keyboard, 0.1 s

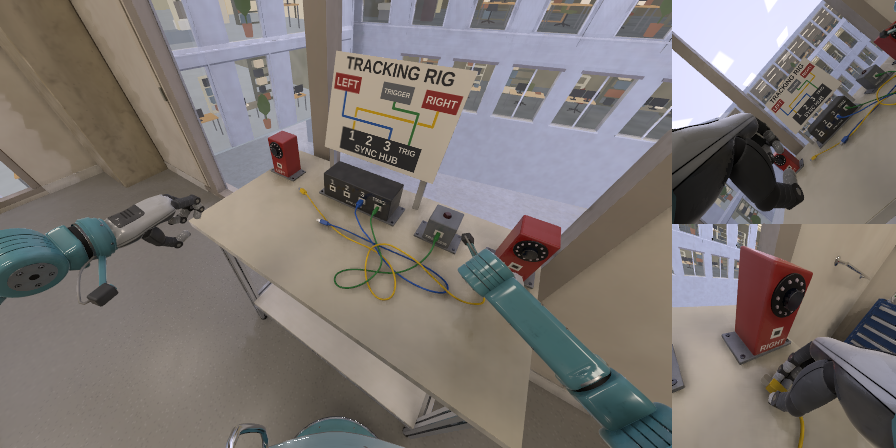R 389 553 311, 5 93 37, 99 0 -13, 11, tips 15 33 124, 23 60 125, 6 58 125. L -290 353 338, 24 82 52, -50 56 -66, 16, tips 17 -25 107, 17 -68 108, 6 -43 74. Base. Head 0 46. Camera 571, 0 72 70, 100 0 0

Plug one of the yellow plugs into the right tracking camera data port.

R> x11
